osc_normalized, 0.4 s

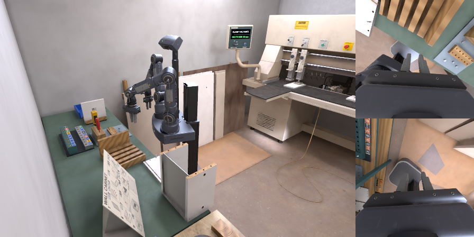R 152 -418 82, 0 0 -100, -71 -71 0, 34. L 341 174 234, -1 1 -100, 74 -68 -1, 20. Base. Camera 396 1665 946, -23 -87 -43, -97 26 -1

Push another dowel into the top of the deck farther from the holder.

[0.003, -0.001, -0.001, 0.000, 0.000, 0.000, 0.39, 0.266, -0.496, -0.198, 0.011, 0.009, 0.103, 0.64, 0.000, 0.000, 0.000]
